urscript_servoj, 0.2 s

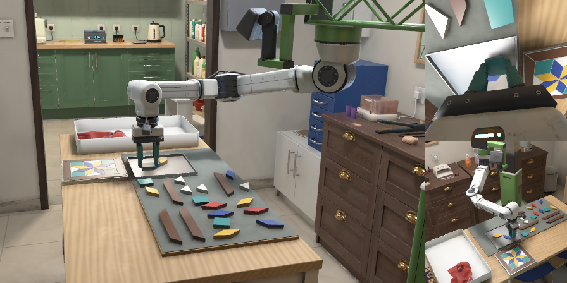R joints -11 76 -80 69 -106 94 -72, 717 435 51, -1 0 -100, 50 86 0, 40. Torso joints 387. Base. Camera -450 1380 565, 66 -70 -28, -72 -69 2
servoj([-0.1973, 1.3324, -1.3956, 1.1963, -1.8504, 1.6425, -1.2520])
rq_move(147)
set_torso([0.387])
set_base([0.000, 0.000, 0.0000])

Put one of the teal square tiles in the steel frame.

servoj([-0.1961, 1.3291, -1.3980, 1.1989, -1.8523, 1.6398, -1.2499])
rq_move(156)
